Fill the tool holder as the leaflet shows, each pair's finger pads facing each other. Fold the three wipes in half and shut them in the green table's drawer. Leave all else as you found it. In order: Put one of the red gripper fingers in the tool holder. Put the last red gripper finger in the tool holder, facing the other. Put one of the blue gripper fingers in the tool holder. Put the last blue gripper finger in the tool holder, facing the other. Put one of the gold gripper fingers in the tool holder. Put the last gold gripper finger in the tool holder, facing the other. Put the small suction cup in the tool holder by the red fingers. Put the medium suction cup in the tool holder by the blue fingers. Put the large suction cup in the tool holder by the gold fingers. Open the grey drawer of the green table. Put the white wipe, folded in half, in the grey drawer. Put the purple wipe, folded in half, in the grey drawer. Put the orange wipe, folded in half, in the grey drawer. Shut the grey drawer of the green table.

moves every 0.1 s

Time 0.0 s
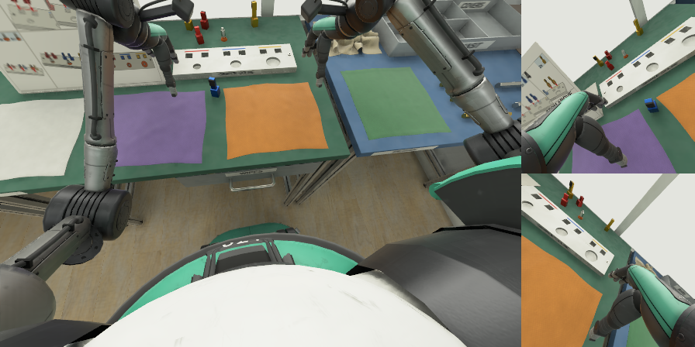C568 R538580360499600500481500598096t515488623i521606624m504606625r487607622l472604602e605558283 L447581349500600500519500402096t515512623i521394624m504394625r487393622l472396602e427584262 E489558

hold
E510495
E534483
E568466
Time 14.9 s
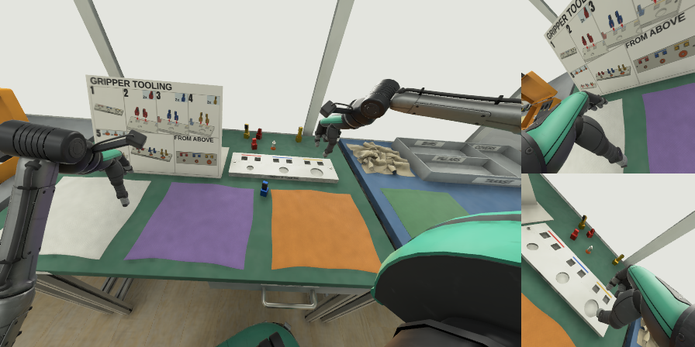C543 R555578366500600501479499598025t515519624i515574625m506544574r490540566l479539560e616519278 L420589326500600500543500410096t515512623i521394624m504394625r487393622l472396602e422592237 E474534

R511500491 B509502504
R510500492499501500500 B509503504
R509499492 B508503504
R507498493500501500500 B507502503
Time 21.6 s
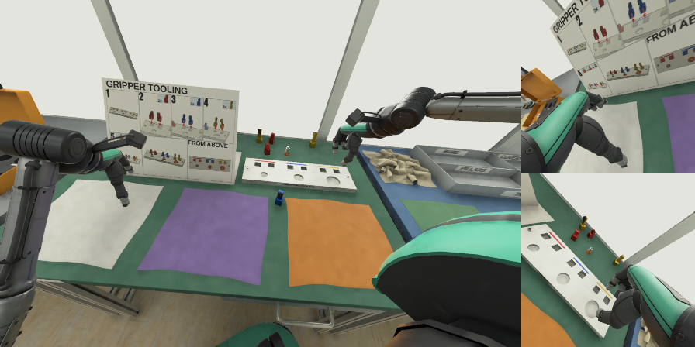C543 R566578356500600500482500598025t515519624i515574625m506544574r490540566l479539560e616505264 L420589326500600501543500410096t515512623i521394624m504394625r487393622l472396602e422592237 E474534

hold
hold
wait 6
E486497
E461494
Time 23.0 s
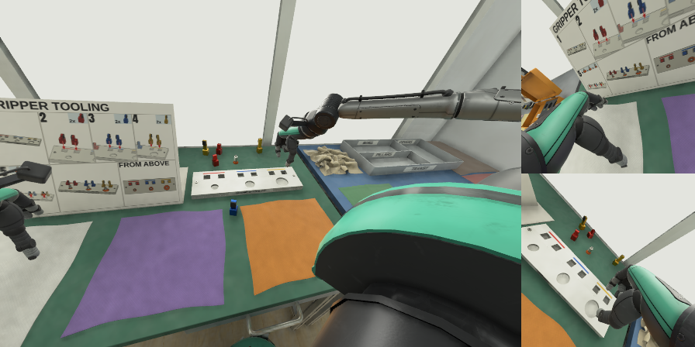C539 R527580369500600500455500589025t515519624i515574625m506544574r490540566l479539560e601507295 L395590299500600500567500426096t515512623i521394624m504394625r487393622l472396602e422594214 E458532

hold
hold
hold
hold
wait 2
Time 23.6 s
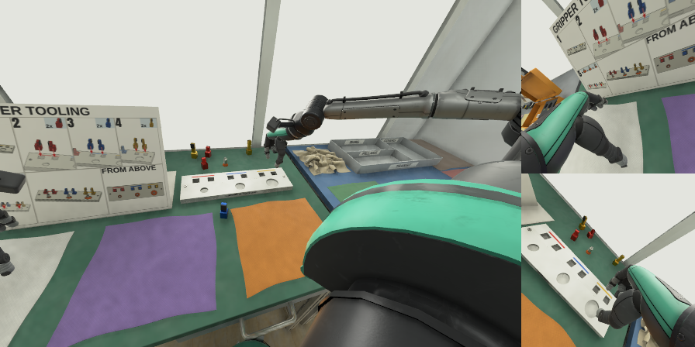C538 R519580371500600500450500586025t515519624i515574625m506544574r490540566l479539560e596507301 L391591293500600500571500430096t515512623i521394624m504394625r487393622l472396602e423594210 E454532

B501503505
B502510519
B503519536
hold
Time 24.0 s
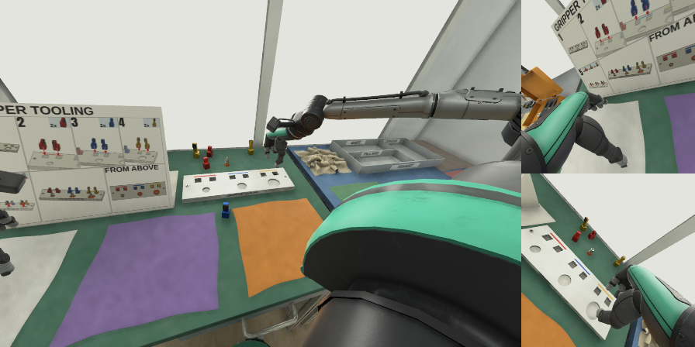C538 R519580371500600500450500586025t515519624i515574625m506544574r490540566l479539560e597507301 L391591293500600500571500430096t515512623i521394624m504394625r487393622l472396602e423594210 E454532

hold
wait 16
B500498497
B500500500
hold
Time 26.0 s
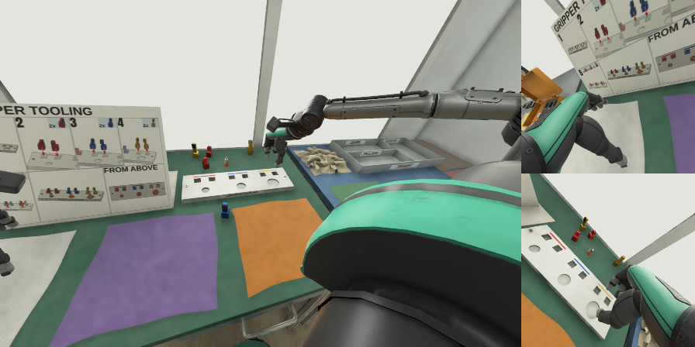C538 R519580370500600500450500586025t515519624i515574625m506544574r490540566l479539560e596507300 L391590293500600500571501430096t515512623i521394624m504394625r487393622l472396602e423594210 E454532

hold
E503501
E516506
E539514
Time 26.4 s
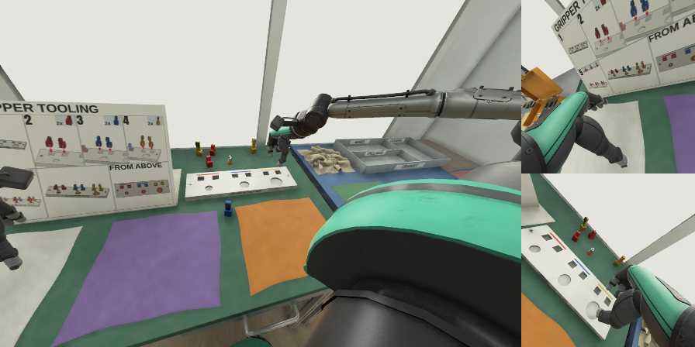C539 R524580370500600500453500588025t515519624i515574625m506544574r490540566l479539560e599507298 L393590296500600500569501427096t515512623i521394624m504394625r487393622l472396602e422594212 E456532

E569525
E598535
E624545
E645552
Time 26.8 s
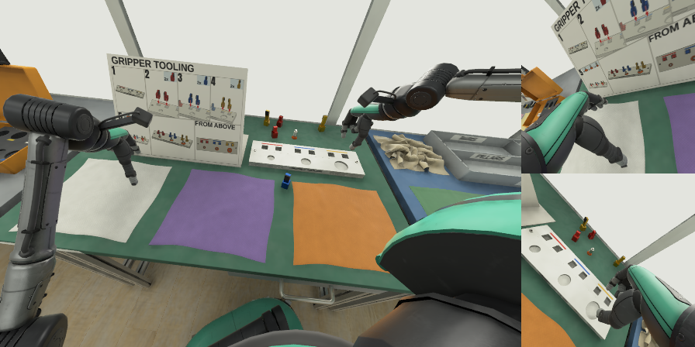C550 R580576349500600500493500600025t515519624i515574625m506544574r490540566l479539560e619503252 L431586336500600501533501406096t515512623i521394624m504394625r487393622l472396602e423590247 E480541

E659558
E667560
E667561
E660558
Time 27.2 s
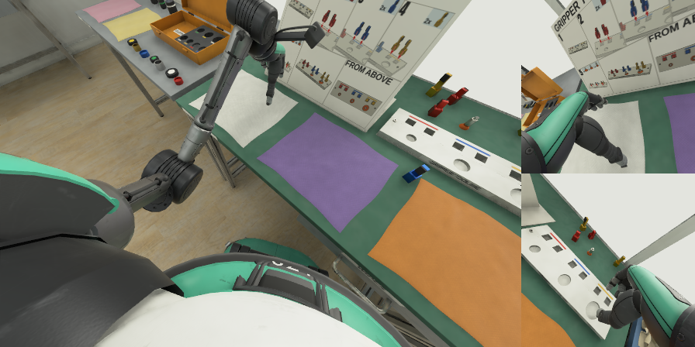C563 R636571284500600500552500586025t515519624i515574625m506544574r490540566l479539560e611498182 L506582359500600501472501404096t515512623i521394624m504394625r487393622l472396602e449585291 E516554

E646553
E626545
E600536
E570525
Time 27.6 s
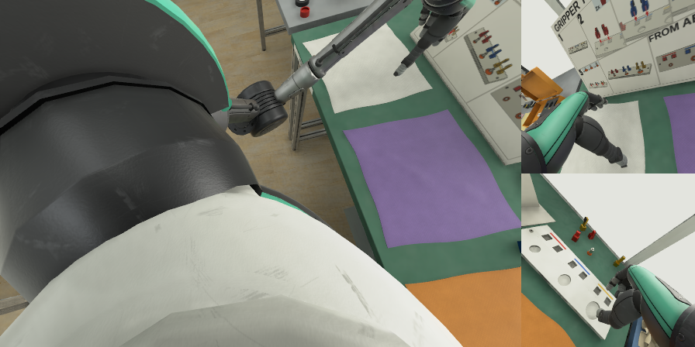C571 R642569199500600500592500540025t515519624i515574625m506544574r490540566l479539560e563496130 L580579335500600500422501438096t515512623i521394624m504394625r487393622l472396602e494583313 E552567

hold
hold
hold
hold
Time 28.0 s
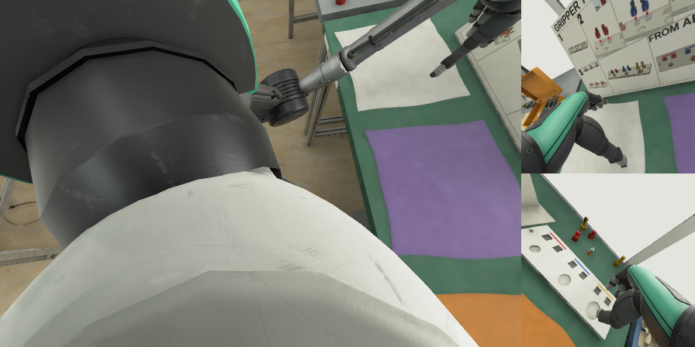C572 R638568186500600500595500531025t515519624i515574625m506544574r490540566l479539560e553496125 L589579328500600500416501446096t515512623i521394624m504394625r487393622l472396602e501582314 E557569

hold
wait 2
B498501500
B488503500
B476506500
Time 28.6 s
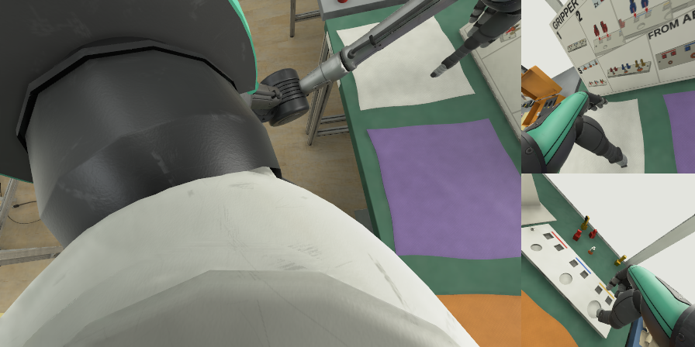C572 R638569186500600500595500531025t515519624i515574625m506544574r490540566l479539560e552495124 L589580327500600500416500446096t515512623i521394624m504394625r487393622l472396602e499582313 E557569

B470508500
B475506499
B488503501
B501507511
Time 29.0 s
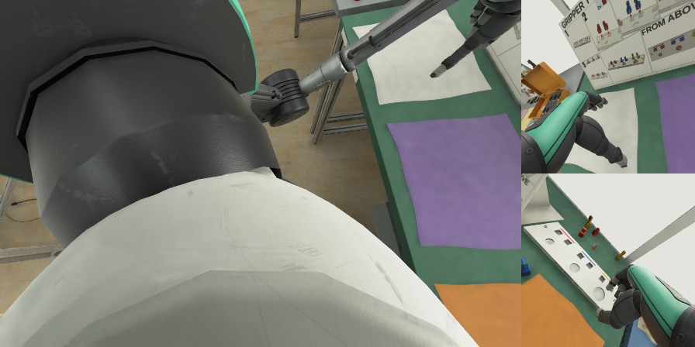C572 R639567186502600500595498531025t515519624i515574625m506544574r490540566l479539560e556496126 L590578328502600501416502446096t515512623i521394624m504394625r487393622l472396602e504583315 E557569

B509515528
B514523543
B516527550
B515527549
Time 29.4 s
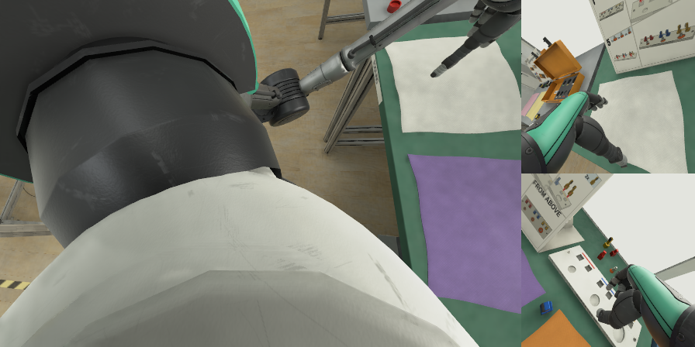C572 R638568186500600500595500531025t515519624i515574625m506544574r490540566l479539560e553496125 L589579328500600500416500445096t515512623i521394624m504394625r487393622l472396602e501582313 E557569

B512522540
B507512524
hold
hold
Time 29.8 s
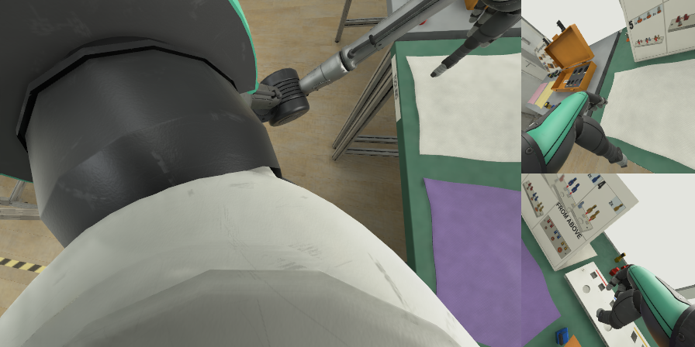C572 R638568186500600499595500531025t515519624i515574625m506544574r490540566l479539560e553495124 L589579327500600500416500446096t515512623i521394624m504394625r487393622l472396602e501582313 E557569

hold
hold
hold
R499500499 B500500501
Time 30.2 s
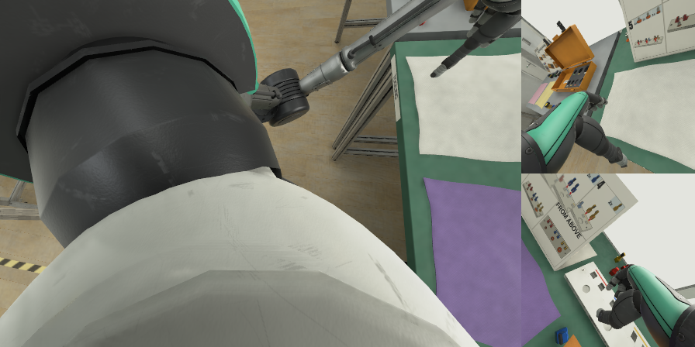C572 R638568186500600500595500531025t515519624i515574625m506544574r490540566l479539560e553496125 L589579327500600500416500446096t515512623i521394624m504394625r487393622l472396602e501582313 E557569

R497500495500501500500 B500499503
R495500492 B501498506
R493499489500502500500 B503497510
R492499488500503500500 B504496513
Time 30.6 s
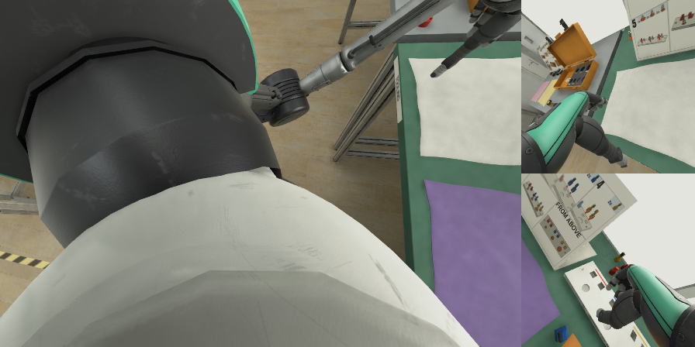C572 R636568183501600500596500529025t515519624i515574625m506544574r490540566l479539560e550494125 L589579328500600500416501446096t515512623i521394624m504394625r487393622l472396602e501582314 E557569

R490500486500503500500 B504496515
R487500482500504500500 B504496517
R485499481500504500500 B505495519
R484499480500504500500 B506494521
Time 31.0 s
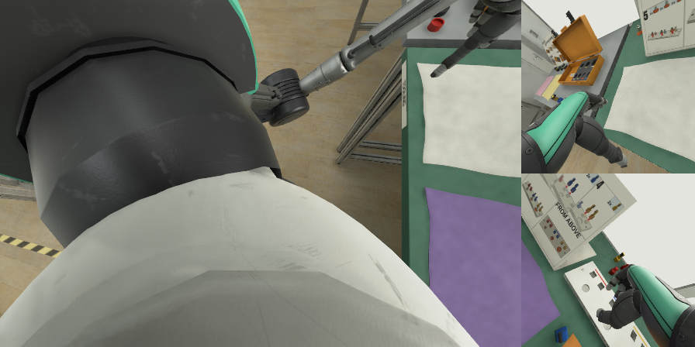C572 R631568176501600500597499524025t515519624i515574625m506544574r490540566l479539560e542489125 L589579328500600500416500446096t515512623i521394624m504394625r487393622l472396602e501582314 E557569

R485500480500504501500 B506494522
R485500481500504501500 B505495521
R484499482500504500500 B505495520
R483498483500504500500 B505495519
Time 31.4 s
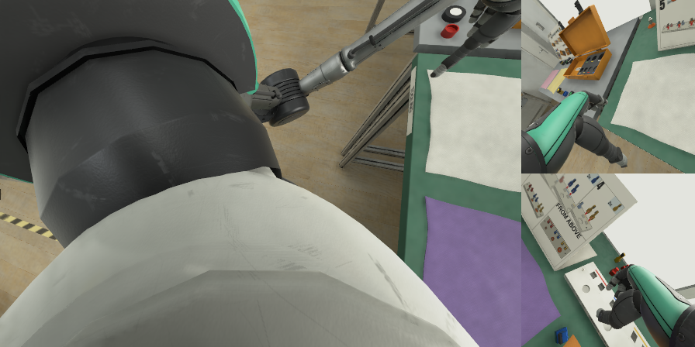C572 R623568167501600500599499517025t515519624i515574625m506544574r490540566l479539560e531486125 L589579328500600500416500446096t515512623i521394624m504394625r487393622l472396602e501582314 E557569

R486499484500504500500 B505496518
R488500486500503500500 B504496516
R490500489499503501500 B503496513
R491500492 B503497510
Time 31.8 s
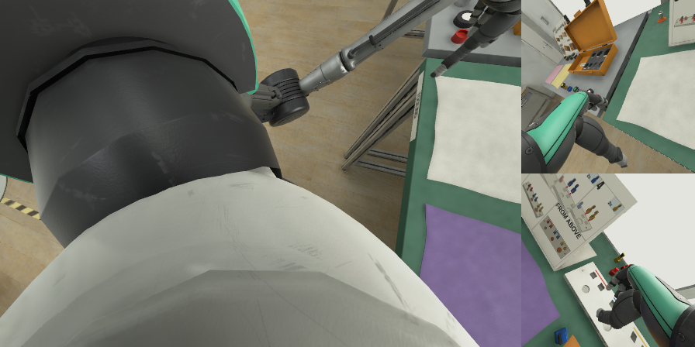C572 R618569161500600500599500512025t515519624i515574625m506544574r490540566l479539560e524484127 L589579328500600500416500446096t515512623i521394624m504394625r487393622l472396602e501582314 E557569

R494500495500501500500 B502499507
R498499497
hold
hold
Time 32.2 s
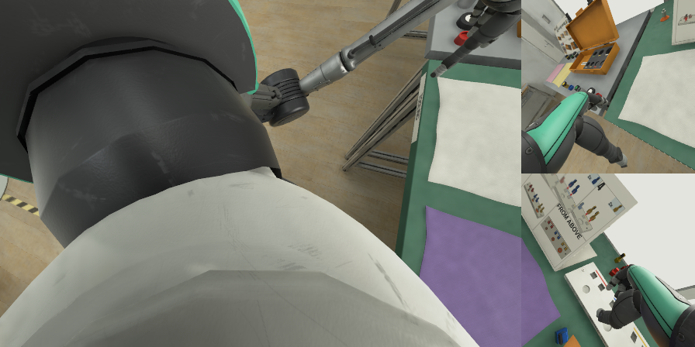C572 R617568160501600500599500512025t515519624i515574625m506544574r490540566l479539560e522484127 L589579328500600500416500446096t515512623i521394624m504394625r487393622l472396602e501582314 E557569

hold
R500500500
hold
hold
hold
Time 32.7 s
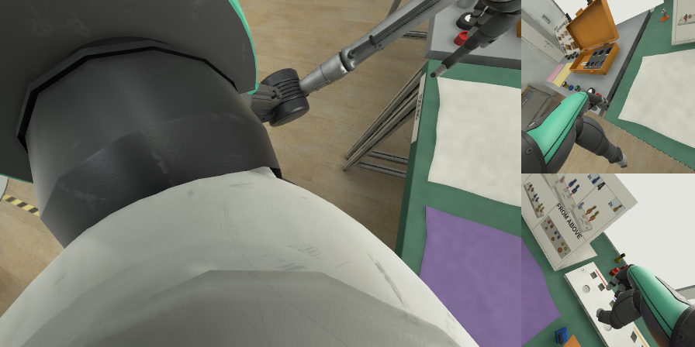C572 R617568160500600500599500512025t515519624i515574625m506544574r490540566l479539560e522484127 L589579328500600500416500446096t515512623i521394624m504394625r487393622l472396602e501582314 E557569

E492497
E473489
E445477
E414464
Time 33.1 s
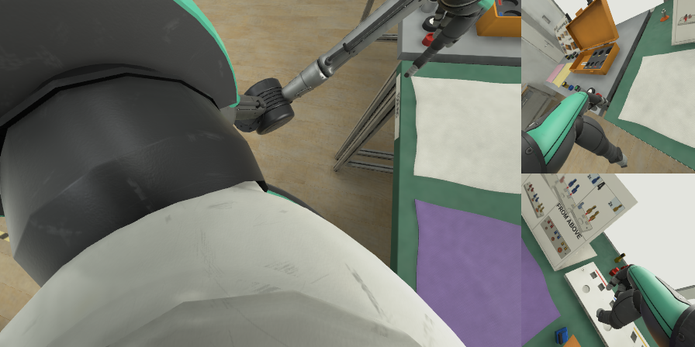C570 R626569176500600500597500525025t515519624i515574625m506544574r490540566l479539560e537484130 L575580338500600500424500435096t515512623i521394624m504394625r487393622l472396602e490583312 E549565

E385453
E362443
E345436
E336432
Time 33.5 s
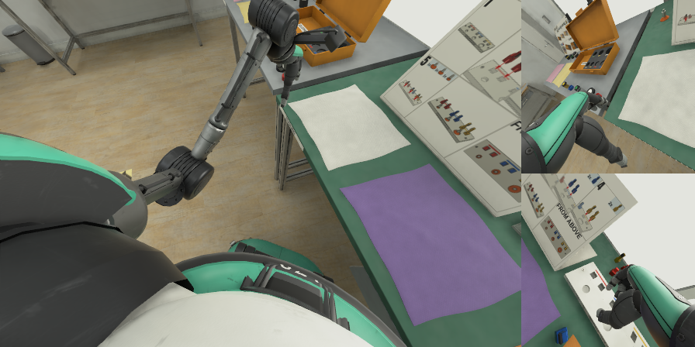C561 R637572252500600500566500575025t515519624i515574625m506544574r490540566l479539560e587488164 L504583358500600500473500404096t515512623i521394624m504394625r487393622l472396602e448586289 E515551

E334432
E341435
E355440
E376449
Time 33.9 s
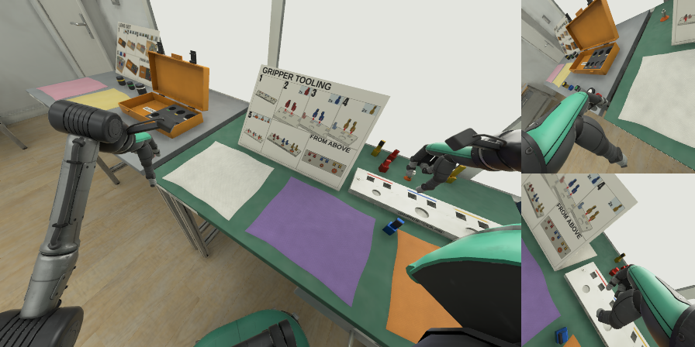C544 R594578328500600500506500600025t515519624i515574625m506544574r490540566l479539560e610493229 L424588330500600500539500408096t515512623i521394624m504394625r487393622l472396602e422592240 E477535

E403460
E434473
hold
hold
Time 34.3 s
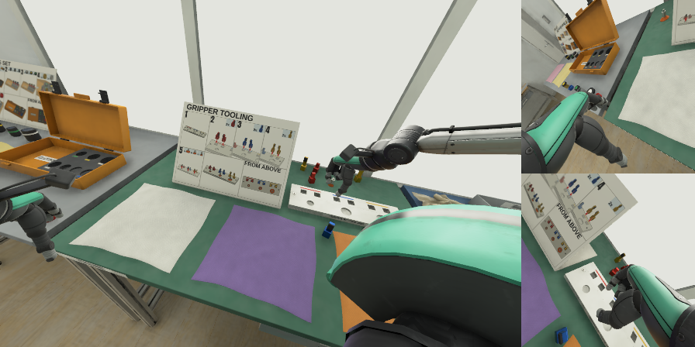C536 R562581349500600500478500597025t515519624i515574625m506544574r490540566l479539560e605496258 L399592304500600500563500422096t515512623i521394624m504394625r487393622l472396602e422595217 E460529

hold
hold
hold
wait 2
R503501509500502500500t500501500e505508507
